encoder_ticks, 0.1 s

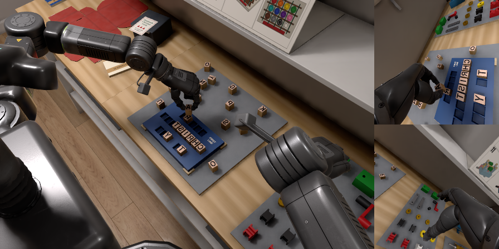R joints 131 59 -111 128 -103 74 -109, 434 -210 1032, 0 0 -100, 100 0 0, 96, tips 15 -12 123, 21 106 124, 4 106 125, -13 107 122, -28 104 102. L joints 92 64 -99 115 78 -44 10, 458 202 868, 0 0 -100, -71 71 0, 6, tips 15 -32 124, 15 -60 126, 7 -45 63, -10 -42 56, -22 -41 51. Torso joints 250. Base. Camera 115 -338 1612, 32 52 -79, 77 -63 -11
3543,2714,783,3504,872,2884,812,96,15,-12,123,21,106,124,4,106,125,-13,107,122,-28,104,102,3097,2774,919,3358,2935,1551,2160,6,15,-32,124,15,-60,126,7,-45,63,-10,-42,56,-22,-41,51,250,0,0,2048

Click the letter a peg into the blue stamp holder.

3543,2714,783,3504,872,2885,812,96,15,-12,123,21,106,124,4,106,125,-13,107,122,-28,104,102,3077,2811,941,3308,3196,1526,1741,0,16,-39,122,17,-52,123,7,-45,63,-11,-42,57,-21,-41,51,250,0,0,2048
